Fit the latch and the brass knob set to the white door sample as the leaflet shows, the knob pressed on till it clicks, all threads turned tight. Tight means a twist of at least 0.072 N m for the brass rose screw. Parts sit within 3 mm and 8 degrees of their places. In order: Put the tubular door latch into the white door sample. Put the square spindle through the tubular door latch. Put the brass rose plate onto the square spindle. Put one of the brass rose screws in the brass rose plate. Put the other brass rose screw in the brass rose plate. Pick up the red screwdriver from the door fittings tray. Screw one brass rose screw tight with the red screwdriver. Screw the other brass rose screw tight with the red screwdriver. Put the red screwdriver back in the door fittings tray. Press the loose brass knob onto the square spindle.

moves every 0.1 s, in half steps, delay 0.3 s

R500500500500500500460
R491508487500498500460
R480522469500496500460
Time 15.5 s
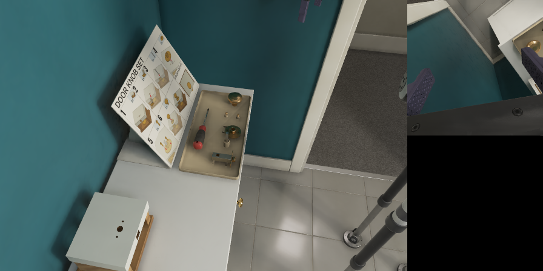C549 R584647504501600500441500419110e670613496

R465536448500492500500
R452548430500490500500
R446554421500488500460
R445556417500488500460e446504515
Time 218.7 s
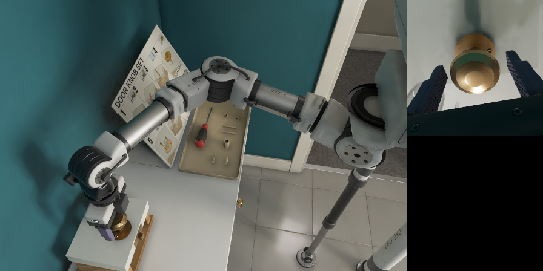C549 R446694345501600500519500598075e508636411

R500480500
R502458500
R502440498
R502434500
R504428499
R510424498
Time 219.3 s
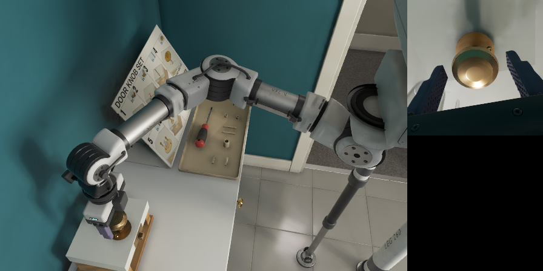C549 R446690346500600500519500598075e508634411

R515420495
R519420494
R520434496
R514450497
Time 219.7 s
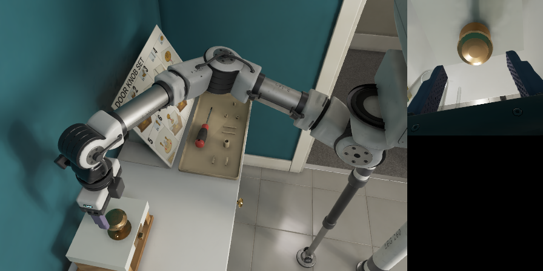C549 R447675345500600500519500598075e509627410

R508474498
hold
R500500500
hold
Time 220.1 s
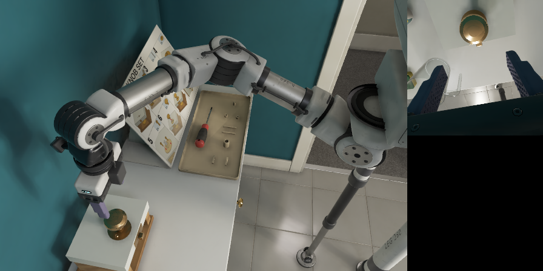C549 R450660344500600500519500598075e511619409

hold
hold
hold
hold
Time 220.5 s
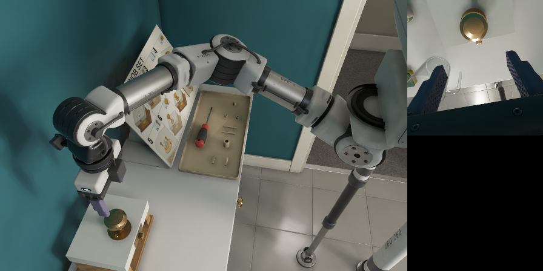C549 R451660344501600500519500598075e511619409

hold
hold
hold
hold
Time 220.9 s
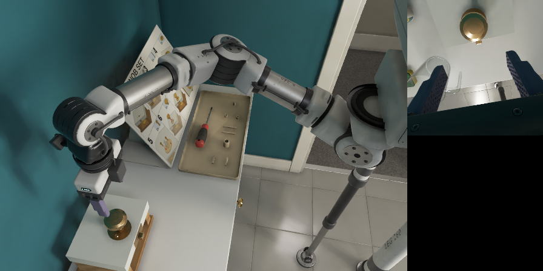C549 R451660344501600500519500598075e511619409

done
